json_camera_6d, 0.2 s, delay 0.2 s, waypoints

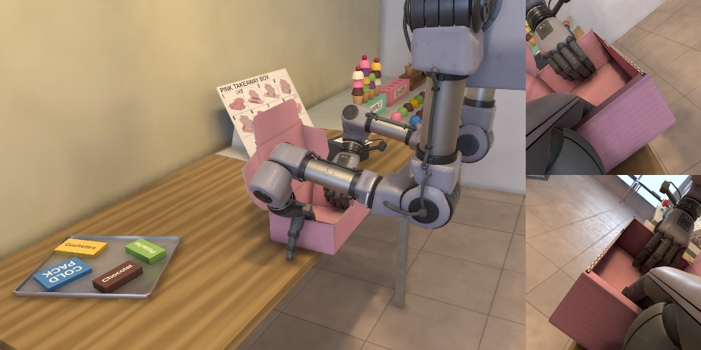R 236 78 1352, 3 95 32, -50 29 -82, 23, tips 14 30 123, 22 68 125, 5 69 124, -13 68 122, -32 68 110. L 93 166 1158, 5 93 37, -52 34 -79, 96, tips 15 12 123, 26 -106 124, 5 -105 125, -16 -107 122, -40 -102 103. Base. Camera 1387, -6 -93 -37
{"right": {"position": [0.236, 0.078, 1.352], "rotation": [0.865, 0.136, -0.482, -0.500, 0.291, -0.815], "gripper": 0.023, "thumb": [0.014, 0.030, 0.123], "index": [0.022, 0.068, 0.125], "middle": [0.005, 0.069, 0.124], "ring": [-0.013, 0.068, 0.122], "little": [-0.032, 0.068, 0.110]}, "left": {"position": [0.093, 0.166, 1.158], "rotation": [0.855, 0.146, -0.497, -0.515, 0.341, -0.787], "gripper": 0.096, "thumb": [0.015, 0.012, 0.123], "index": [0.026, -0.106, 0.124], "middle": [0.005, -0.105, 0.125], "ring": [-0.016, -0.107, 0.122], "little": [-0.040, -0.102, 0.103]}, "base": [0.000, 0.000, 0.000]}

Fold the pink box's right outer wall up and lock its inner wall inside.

{"right": {"position": [0.237, 0.075, 1.352], "rotation": [0.879, 0.127, -0.459, -0.476, 0.203, -0.856], "gripper": 0.004, "thumb": [0.019, 0.064, 0.108], "index": [0.021, 0.050, 0.120], "middle": [0.005, 0.061, 0.122], "ring": [-0.013, 0.062, 0.120], "little": [-0.032, 0.066, 0.110]}, "left": {"position": [0.093, 0.169, 1.158], "rotation": [0.855, 0.142, -0.499, -0.516, 0.336, -0.788], "gripper": 0.096, "thumb": [0.015, 0.013, 0.123], "index": [0.026, -0.107, 0.124], "middle": [0.005, -0.109, 0.125], "ring": [-0.016, -0.107, 0.122], "little": [-0.040, -0.102, 0.103]}, "base": [0.000, 0.000, 0.000]}
